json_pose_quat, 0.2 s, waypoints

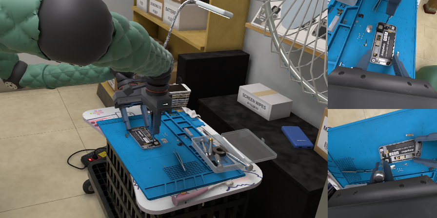R 772 -2 69, 0 0 -100, -35 94 0, 10. L 729 104 24, 22 -64 -74, -94 -33 1, 57. Base. Camera 645 -1005 618, 14 89 -43, 99 -12 6
{"right": {"position": [0.772, -0.002, 0.069], "rotation": [0.000, 0.177, -0.984, -0.001], "gripper": 0.010}, "left": {"position": [0.729, 0.104, 0.024], "rotation": [0.210, 0.762, -0.537, 0.294], "gripper": 0.057}, "base": [0.000, 0.000, 0.000]}

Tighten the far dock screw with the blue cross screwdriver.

{"right": {"position": [0.772, -0.001, 0.068], "rotation": [0.000, -0.001, -1.000, -0.001], "gripper": 0.000}, "left": {"position": [0.729, 0.104, 0.022], "rotation": [0.208, 0.763, -0.538, 0.293]}}
